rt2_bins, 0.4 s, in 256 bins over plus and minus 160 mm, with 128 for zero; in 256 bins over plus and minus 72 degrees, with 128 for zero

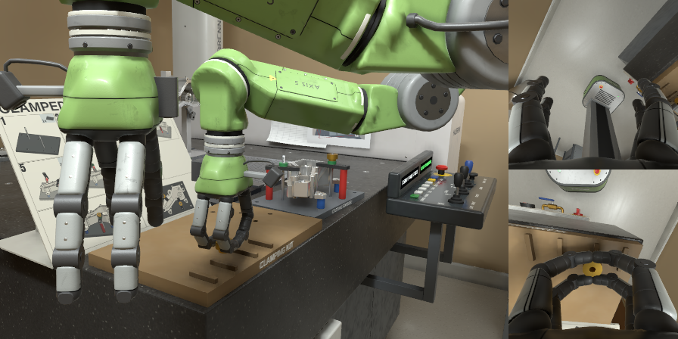R 476 105 901, 0 0 -100, -4 100 0, 0, tips 19 -6 129, 18 6 129, -18 4 130, -18 -7 130. L 415 398 1024, 0 0 -100, 49 -87 0, 126, tips 18 74 147, 18 -74 147, -18 -74 147, -18 74 147. Base. Camera 174 664 1157, 40 -89 -20, -91 -42 2

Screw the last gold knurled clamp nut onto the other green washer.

0 139 58 145 128 128 192 255 128 128 128 128 128 128 128 127 128 128 128 128 128 128 128 128 128 128 0 128 128 128 128 128 128 128 128 128 128 128 128 128 128 128
